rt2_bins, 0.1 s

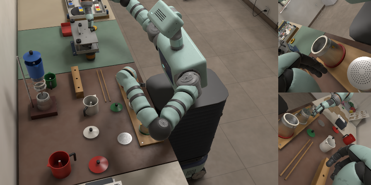R 468 -335 256, 0 0 -100, 10 100 0, 40, tips 13 4 97, 13 75 97, 6 37 62. L 365 73 133, 0 0 -100, 21 98 0, 76, tips 13 11 103, 17 -76 106, 4 -80 105. Base. Camera 655 1101 1177, -23 -67 -70, -96 28 4

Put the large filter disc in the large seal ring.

0 128 128 128 128 128 128 131 128 128 128 128 128 128 128 128 128 133 145 126 129 129 131 59 128 125 128 128 128 128 128 128 128 128 128 128
